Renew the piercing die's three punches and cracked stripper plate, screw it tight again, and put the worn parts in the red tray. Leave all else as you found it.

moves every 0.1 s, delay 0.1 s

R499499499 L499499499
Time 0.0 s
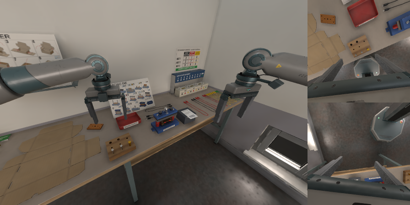C530 R590579349500600500403500476128e650530291 L446584351500600500597500524128e379528300

B503497502
B509490508
L500500500 B519480517
B528471524
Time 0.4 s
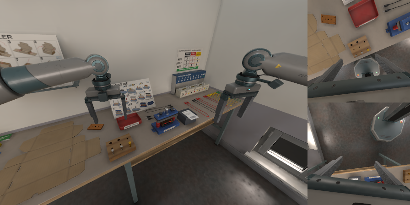C530 R590578350500600500403500476128e651530293 L446583352500600500597500524128e380528302

B536463530
B541458534
B544455537
B544456537
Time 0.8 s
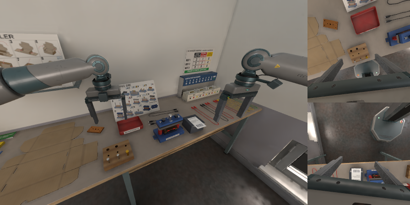C530 R590579349500600500403500476128e650530291 L446584351500600500597500524128e379528300

B541458536
B537462532
B531468527
B523477519
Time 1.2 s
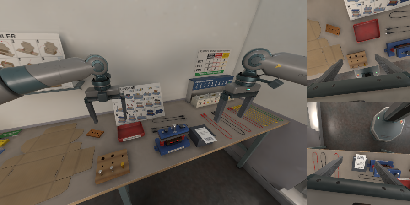C530 R590579348500600500403500476128e649530290 L446584351500600500597500524128e378528299

B513486511
hold
hold
hold
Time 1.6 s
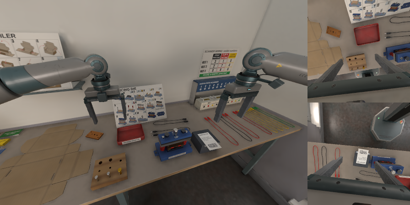C530 R590579348500600500403500476128e650530291 L446584350500600500597500524128e378528299

hold
hold
hold
hold
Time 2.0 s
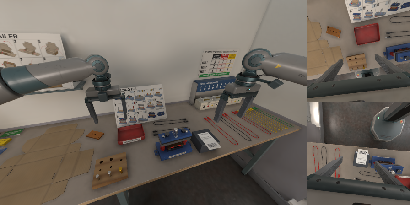C530 R590579349500600500403500476128e650530291 L446584351500600500597500524128e379528300

hold
hold
hold
R500499499
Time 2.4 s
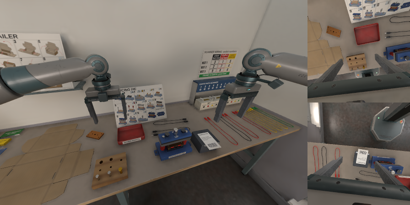C530 R590579349500600500403500476128e650530291 L446584351500600500597500524128e379528300

hold
hold
R491500499500522500500
R482501500500544500500e491486509
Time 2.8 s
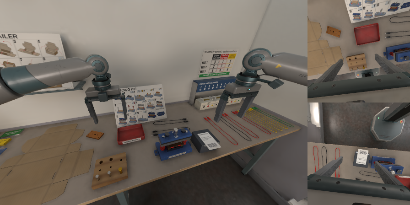C530 R590579349500600500402500480128e650530291 L446584351500600500597500524128e379528300

R474503500500561500500e487480512
R470503501500568500500e484475513
R466503500500569500500e482474515
R464503501500569500460e478470516
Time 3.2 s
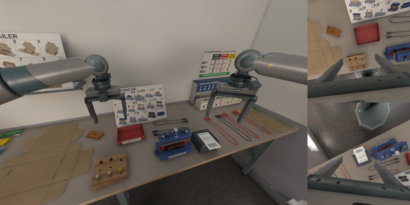C530 R581580349500600500412500548128e646523295 L446584351500600500597500524128e379528300

R462504501500568500460e476469517
R460504501501568500460e473468518
R460505501501569500460e471467518
R459505501501570500467e468466518
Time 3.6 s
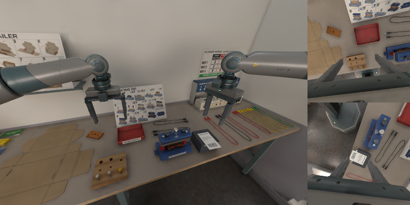C530 R569582350501600500469500595048e637512300 L446584351500600500597500524128e379528300

R459505501500571501500e465465517
R458504501501571501500e462465516
R458504501501571501500e459465515
R458504501501571500500e456464514
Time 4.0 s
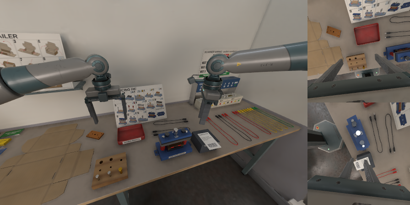C530 R556584351501600500546500589040e626501305 L446584351500600500597500524128e379528300

R458504501501571501500e453464513
R459505501501572501500e449464512
R459505502501572501500e446465510
R459505502501572500500e446470511
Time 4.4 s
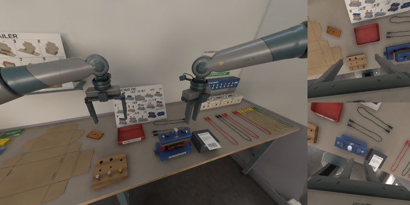C530 R543586352500600500595500530040e610489308 L446584351500600500597500524128e379528300

R458504502500571500500e448477512
R459505501500571500500e450483513
R461506501501571501500e455487512
R465507501501571500500e459491512
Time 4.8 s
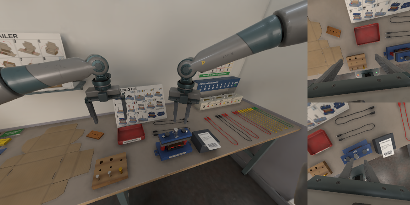C530 R530587352501600500589499454040e594481312 L446584351500600500597500524128e380528300

R469509501501571501500e464495512
R473510501500570500500e467498512
R479514500500554501500e478506515
R486518500500532500500e490514519
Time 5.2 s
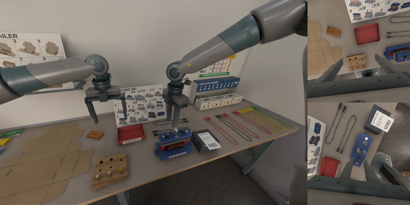C530 R521591353500600500533500406040e584480315 L446584351500600500597500524128e380528300

R493516499e498516518
R497510499
hold
hold
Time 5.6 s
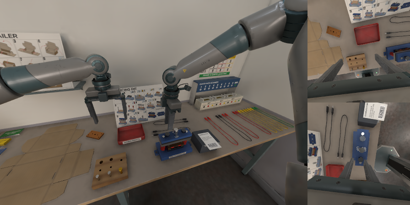C530 R519595353500600500522500402040e583483318 L446584351500600500597500524128e380528300

hold
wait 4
R501498498
hold
hold
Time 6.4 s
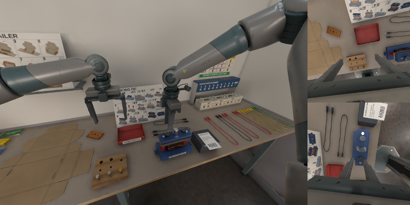C530 R519595353500600500522500402040e583483318 L446584351500600500597500524128e380528300

hold
hold
R498506492e502507507
R496515487e504514512
R497526487e507525521
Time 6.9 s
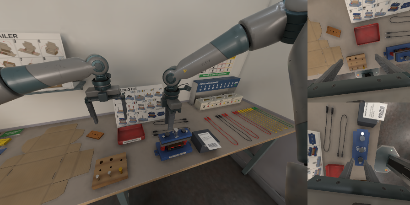C530 R519596352500600500522500402040e584484320 L446584351500600500597500524128e380528300

R498532492e509534526
R499530497e509534526
R499524498e508528520
R499514498e506521514
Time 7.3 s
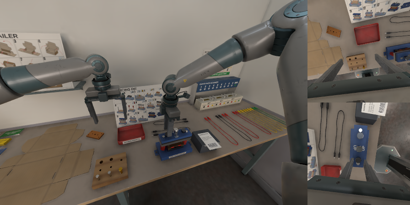C530 R518605350501600500522499402040e587494327 L446584351500600500597500524128e380528300

R500507498e506516510
Re505510506
hold
hold
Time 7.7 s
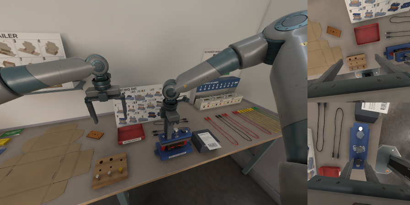C530 R518608350500600500522500402040e588497329 L446584351500600500597500524128e380528300

R500499499500501500460
Re502505503
R500499499
Re504508505
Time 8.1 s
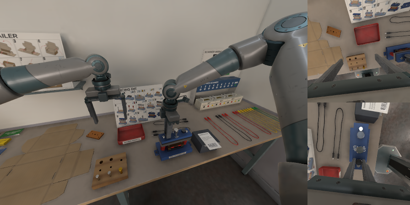C530 R518608350500600500521500402024e589498329 L446584351500600500597500524128e380528300

hold
hold
hold
hold
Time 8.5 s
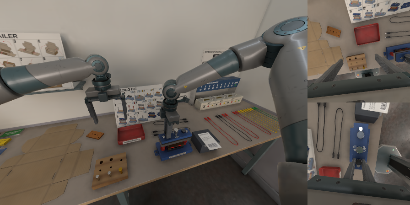C530 R518608350500600500521500402024e590499329 L447584351500600500597500524128e380528300

R500499498500476500500e511519508
R500499498500453500500
R500499498500434500500
R500499498500428500500
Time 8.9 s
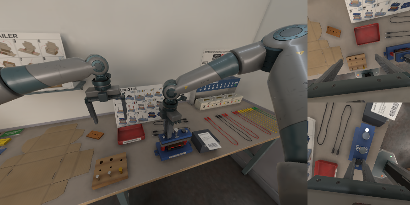C530 R518608350501600500556500417024e593505332 L446584351500600500597500524128e380528300

R500499498500425500500
R500499498500424501500
R500499498499424500500e508522508
R500499498499424500500
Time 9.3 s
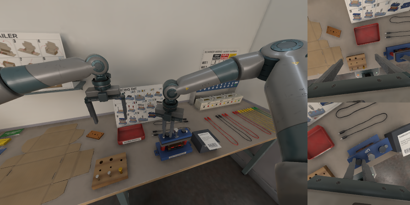C530 R518608350500600501599500485024e597512334 L446584351500600500597500524128e379528300

R500499498499424500500e505517506
R499499498499424500500
R499499498499425500500
R499499498500425500500e504515505
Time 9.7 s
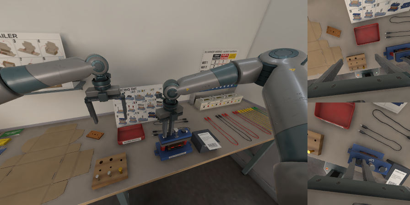C530 R518608350500600500577500563024e599517336 L446584351500600500597500524128e379528300

R499499498500425500500
R499499497500424500500
R499499498499424500500e502515505
R499499498499424500500
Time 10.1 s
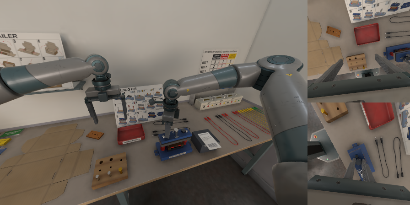C530 R518608350500600501505499600024e600522337 L446584351500600500597500524128e379528300

R499499497499424500500e501513504
R499499497499424500500
R499499497499424500500e501512504
R499499497499424500500
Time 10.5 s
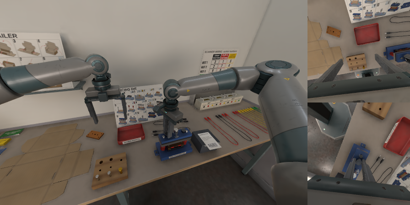C530 R518608350500600501429500571024e601526338 L446584351500600500597500524128e379528300

R499499497499425500500
R499499497500425500500e499513504
R499499497500424500500
R499499497500424500500e499510503
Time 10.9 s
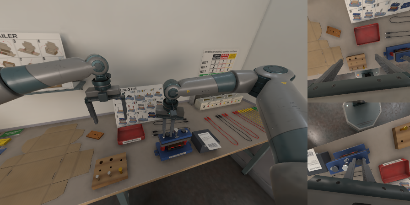C530 R518608350500600501400500495024e602529339 L446584351500600500597500524128e379528300

R499499497499424499500
R499499497499428499500
R500499497499447499500
hold
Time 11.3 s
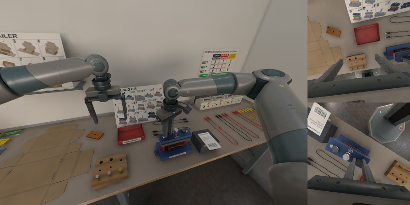C530 R518608350500600500432500427024e602533339 L446584351500600500597500524128e379528300

hold
R500499498500496500500
hold
hold
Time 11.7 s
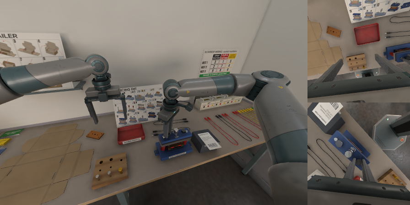C530 R518608350500600500441500419024e602533340 L446584351500600500597500524128e380528300

hold
R500499498500523500511e498496500
R500499498500545500500
R500499498500563500500e496490499
R499499498500570500500
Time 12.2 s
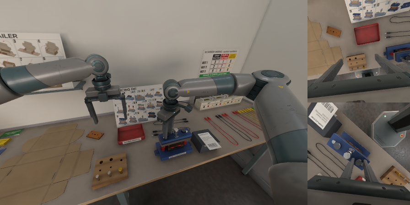C530 R518608350500600500421500438035e602532339 L446584351500600500597500524128e379528300

R499499499500572500500e498488498
R499499499500573500500
R500499499500573500500
R500499499500573500500e498490498
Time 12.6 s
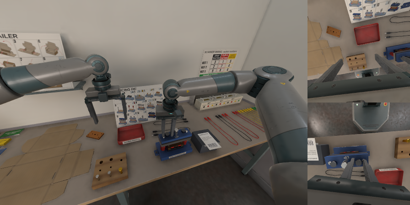C530 R518608350500600500401500513035e601528339 L446584351500600500597500524128e380528300

R500499499500573500500
R500499499501573500500
R499499499501572500500e497489498
R500499499501572500500
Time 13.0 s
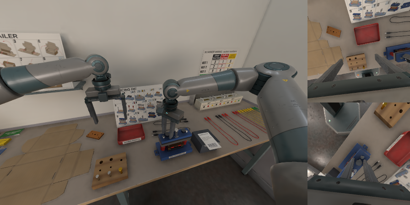C530 R518608350500600500441500581035e601525338 L446584351500600500597500524128e380528300

R500499499500572500500e496487497
R500499499500573500500
R500499499500573500500
R500498499501573500500e496487497
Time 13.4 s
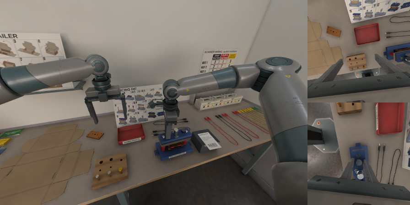C530 R518608350500600500517500599035e600521337 L446584351500600500597500524128e380528300

R500499499501573500500
R500499498501573500500e494485496
R499499498500573500500
R500499499500573500500
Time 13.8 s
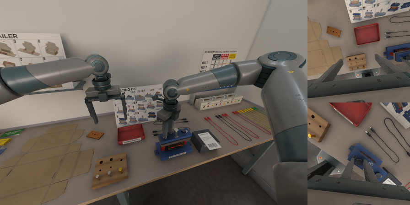C530 R518608350500600500583500556035e598516335 L446584351500600500597500524128e380528300

R500498499500572500500e493485496
R500499499501572500500
R500499499501572500500
R500499499500573500500e490482495
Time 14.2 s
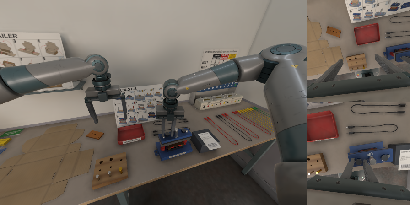C530 R518608350500600500598500480035e597511334 L446584351500600500597500524128e380528300

R500499499500573500500
R500499499500569500500
R500499499500550500500
R500499499500525500465
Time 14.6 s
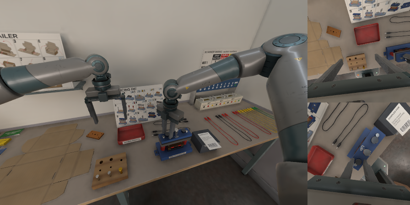C530 R518608350500600500555500416035e594505332 L446584351500600500597500524128e380528300

R500499499500489500500
R500499498500458500500
R500499498500438500500e506517507
R500499498500429500500
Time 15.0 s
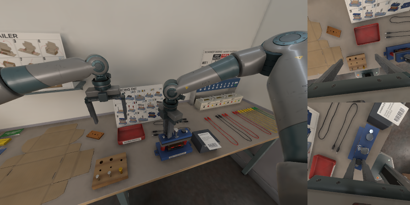C530 R518608350500600500564500423024e595508333 L446584351500600500597500524128e380528300

R500499498500425500500
R500499498500425500500e507519507
R500499499500424500500
R500499499500424500500e505517506
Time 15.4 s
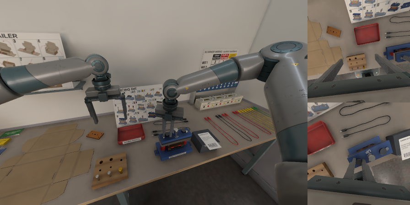C530 R518608350500600500600500494024e597513335 L446584351500600500597500524128e379528300

R500499498500424501500
R499499498500425501500e504516505
R499499498500425500500
R499499498499425500500
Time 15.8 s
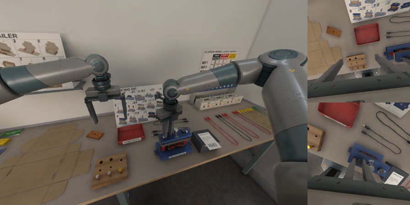C530 R518608350500600500571499570024e599518336 L446584351500600500597500524128e379528300

R499499498499424500500e503515505
R499499498499424500500
R499499498499424500500
R499499498499424500500e503513504
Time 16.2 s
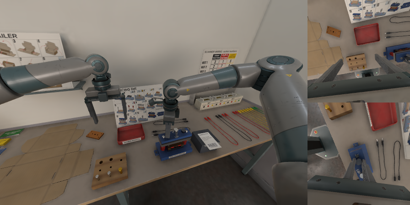C530 R518608350500600501496499600024e600523337 L446584351500600500597500524128e379528300

R499499497499425500500
R499499497499425500500
R499499497499425500500e500513504
R499499497499424499500
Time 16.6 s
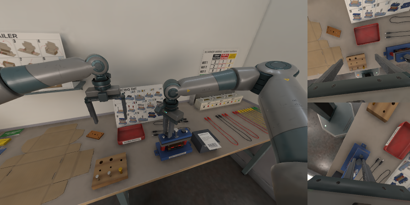C530 R518608350500600501423499564024e602527338 L446584351500600500597500524128e379528300

R499499497499424499500
R499499497499424499500e499511504
R499499497499424499500
R499499497499424499500
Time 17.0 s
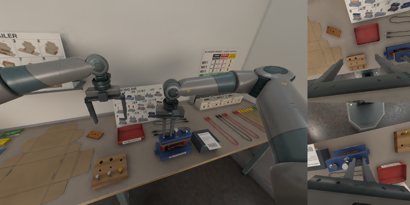C530 R518608350500600501403500475024e602530339 L446584351500600500597500524128e379528300

R500499497500425499500e498511504
R500499497500429500500
R500499498500448500500
R500499498500470500500
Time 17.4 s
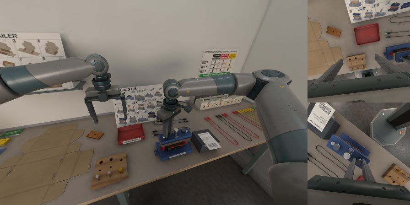C530 R518608350500600501442500418024e602534340 L447584351500600500597500524128e380528300

hold
hold
hold
hold
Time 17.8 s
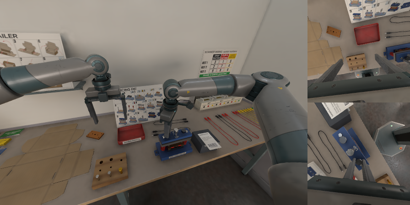C530 R518608350500600500457500410024e603534340 L446584351500600500597500524128e380528300

R500499498500523500511e497496500
R500499498500547500500
R500499498500566500500e497490499
R500499499500573500500
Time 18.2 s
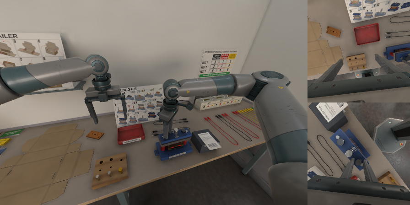C530 R518608350500600500434500425035e602532340 L446584351500600500597500524128e380528300

R500499499500574500500e498488498
R499499499500575500500
R500499499500575500500
R500499499500575500500e497490498
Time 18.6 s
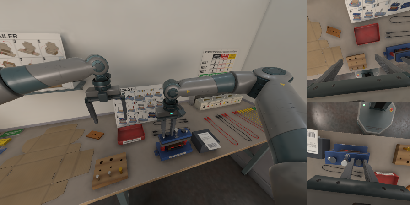C530 R518608350500600500400500497035e601529339 L446584351500600500597500524128e380528300

R500499499500575500500
R499498499500576500500
R500499499500576500500e497489498
R499499499501576500500
